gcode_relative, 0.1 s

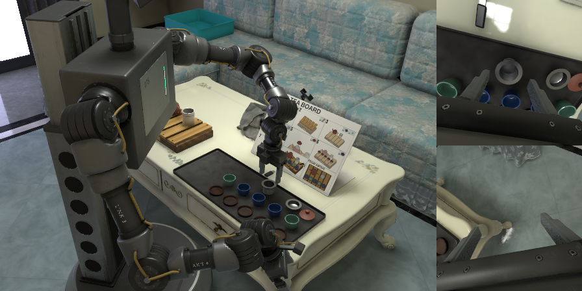R 559 -188 547, 47 14 -87, 13 -99 -9, 110. L 452 294 536, 0 0 -100, 81 -59 0, 71. Base. Camera 522 -1007 1505, -17 82 -54, 98 21 0

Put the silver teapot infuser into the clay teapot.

T2 G91 G1 X-0.3 Y-0.2 Z-9.1
